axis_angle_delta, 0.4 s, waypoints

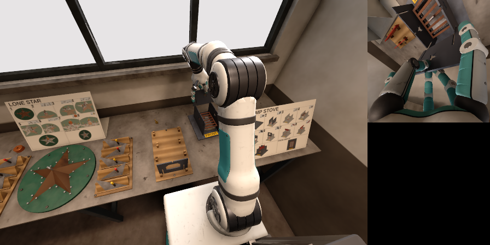R 648 -115 248, 0 -39 -92, 100 0 0, 1, tips 0 -7 145, 90 -29 145, 5 7 146, -6 8 143, -89 -29 145. Base. Camera 19 169 750, 63 -15 -76, -23 -97 0

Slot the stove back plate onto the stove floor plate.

position: 0.0 0.1 -0.6; gripper: 0.7; thumb: 0.0 2.0 -1.5; index: 0.0 0.0 0.0; middle: -1.4 -1.9 -1.7; ring: 1.0 -1.3 -1.1; little: 0.0 0.0 0.0
base: 0.0 0.0 0.0
